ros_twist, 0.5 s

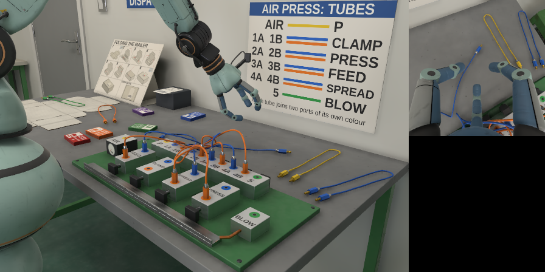R 514 -333 134, 43 -44 -79, -87 -44 -23, 52, tips 0 -34 146, 29 17 146, -29 17 146. Base. Camera -382 -778 406, 78 52 -34, 55 -83 0

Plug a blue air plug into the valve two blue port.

twist: {linear: {x: -0.030, y: 0.021, z: 0.020}, angular: {x: -0.19, y: 0.27, z: 0.62}}
gripper: {position: 0.052}
thumb: {thumb_x: 0.000, thumb_y: 0.000, thumb_z: 0.000}
index: {index_x: 0.000, index_y: 0.000, index_z: 0.000}
middle: {middle_x: 0.000, middle_y: 0.000, middle_z: 0.000}
cmd_vel: {linear: {x: 0.000, y: 0.000}, angular: {z: 0.000}}
